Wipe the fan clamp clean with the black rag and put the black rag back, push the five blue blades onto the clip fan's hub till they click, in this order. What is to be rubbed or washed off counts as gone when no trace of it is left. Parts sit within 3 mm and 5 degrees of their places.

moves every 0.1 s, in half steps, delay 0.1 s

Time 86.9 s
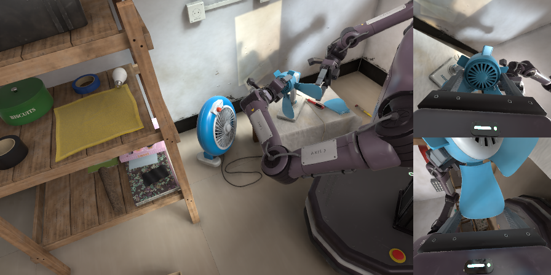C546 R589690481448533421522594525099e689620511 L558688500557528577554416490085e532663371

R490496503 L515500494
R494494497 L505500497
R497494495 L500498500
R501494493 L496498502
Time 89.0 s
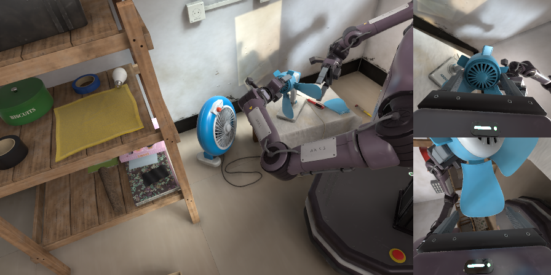C546 R590689481446533423521594526110e691619509 L558688500560528575552415490085e532661374

R512492514 L499498498503502505500
R513492516498500496500 L501498497507502508500
R515498519496504488500 L501498497508502511500
R517504523496508480500 L499498498509504513500
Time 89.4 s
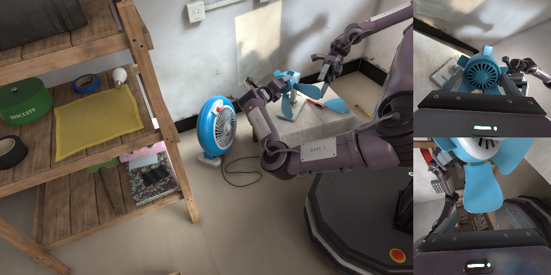C546 R593687485447534422524594525110e692618508 L558688500560528575556418486085e531661373

R519514522492512468500 L499498498510506515500
R517524523489516458500 L499498498514506517500
R517532523485524447500 L499498498515506519500
R518540524484532436500 L499498498515506519500
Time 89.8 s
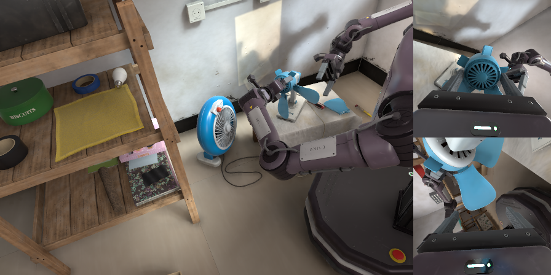C546 R597692491449542426551585514110e692618508 L558688500560528575564427476085e530660373

R519548526483540427500 L501498497516506521500
R521552527481546424500 L501498497516508521500
R522552529481552424500 L499498498516508521500
R522550531484556424500 L499498498516506521500
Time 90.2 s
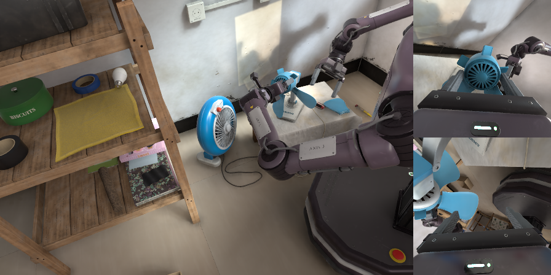C546 R601701496454557433585551485110e691618509 L558688500560528575572440465085e530659373

R524548532486560428500 L499498498516506521500
R524546532490564431500 L499498498515506519500
R526544536492568434500 L499498498515506519500
R527542538492572436500 L499498498516508521500
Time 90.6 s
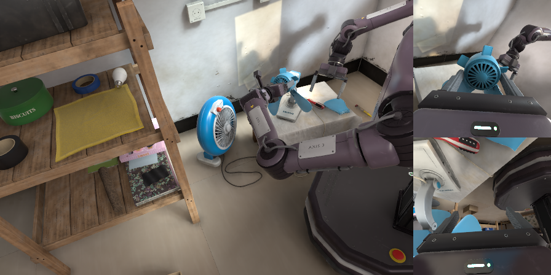C546 R606714505464576446577492437110e689620511 L558688500560528575578459453085e528657373

R530540538494576439500 L499498498516508521500e492484502
R529536541497576445500 L499498498516506521500
R530534543501580447500 L501498497516506521500
R530532543503582451500 L499498498516506521500
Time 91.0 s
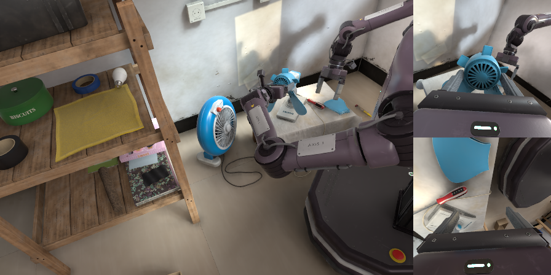C546 R612722513473587460528467410110e688620511 L557688500560528575580475446085e527655372

R532528542505584454500 L499498498516508521500
R533524544508586459500 L499498498515508519500
R531522545510586465500 L501498497515506519500
R531518545512584468500 L501498497514506517500
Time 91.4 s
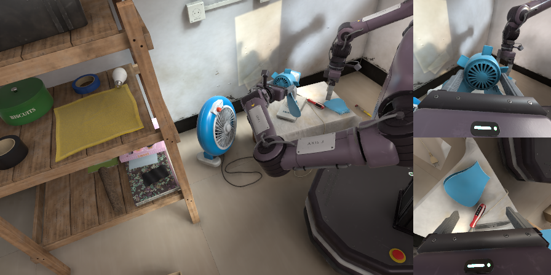C546 R620729524486597479449475418110e686622512 L557688500560528575579497438085e526653372

R528514539513576474500 L499498498513504516500
R524510532515564481500 L499498498510504515500
R519506526513552486500 L501498497508504511500
R514502522510542490500 L499498498507502508500
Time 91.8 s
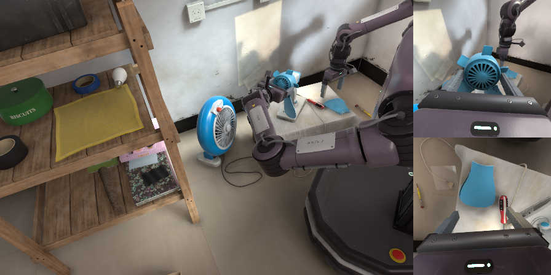C546 R626733532497600493411494455110e685622513 L557688500559528575576512436085e526652372

R510500515506528494500
R507500508504516495500 L499498498502500504500
hold
hold
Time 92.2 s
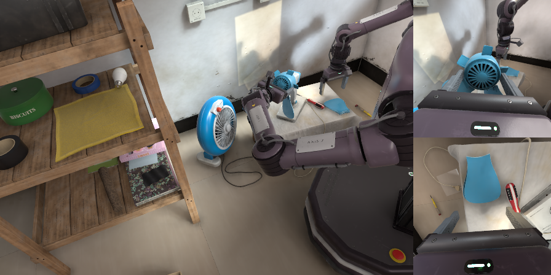C546 R628733536501600498404500473110e684623513 L557688500559528575574517435085e525652372

hold
hold
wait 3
R503518476500498500474
R504538457500494500500
